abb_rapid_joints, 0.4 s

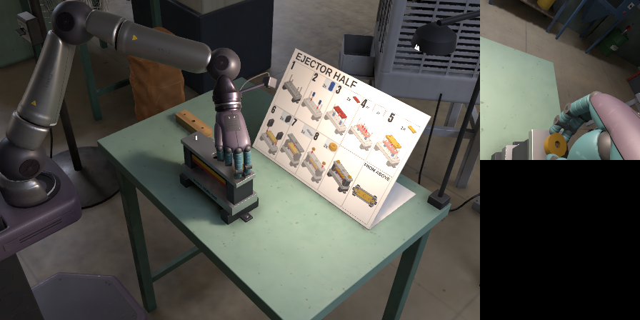R joints 1 35 -52 79 -11 67 79, 422 -390 146, -1 -2 -100, -50 -86 3, 20, tips 14 28 123, 24 64 125, 5 62 125, -11 43 56, -22 42 51. Torso joints 555. Base. Camera -164 -1069 918, 50 58 -64, 76 -65 0
MoveAbsJ [1.2,35.2,-52.1,78.8,-10.8,67.1,78.6], vmax, fine, tool0;
g_MoveTo 19.7;
Set_thumb [14.1,28.3,123.4];
Set_index [24.4,63.6,125.1];
Set_middle [4.8,62.3,124.9];
Set_ring [-10.5,42.9,55.7];
Set_little [-21.8,41.6,51.0];
Set_torso [555.1];
Set_base [0.0,0.0,0.0];

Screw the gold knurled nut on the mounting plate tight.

MoveAbsJ [9.5,48.5,-54.7,59.3,-0.2,95.5,100.2], vmax, fine, tool0;
g_MoveTo 4.6;
Set_thumb [19.4,57.2,112.5];
Set_index [21.3,46.8,119.1];
Set_middle [5.0,49.0,119.0];
Set_ring [-10.3,42.8,55.6];
Set_little [-21.2,41.4,51.3];
Set_base [0.1,-0.1,0.0];
